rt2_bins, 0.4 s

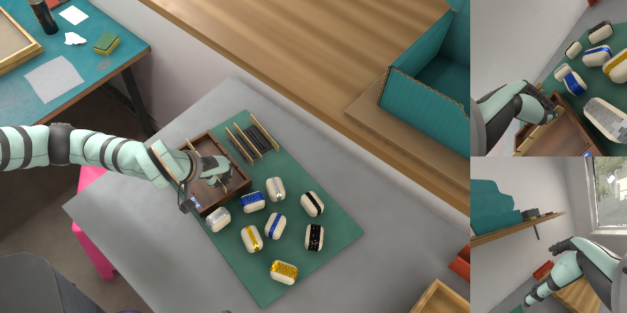R 451 -254 400, 69 56 -45, 67 -73 12, 81, tips 13 -10 103, 18 89 104, 3 90 105. L 541 128 57, 8 4 -100, -99 -13 -9, 0, tips 12 -34 104, 16 -44 106, 4 -44 105. Base. Camera 406 -331 863, 20 52 -83, 90 -43 -6

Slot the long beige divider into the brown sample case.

0 128 128 128 128 128 128 0 128 128 128 128 128 128 128 128 128 128 128 123 127 126 128 255 128 128 128 128 128 128 128 128 128 128 128 128
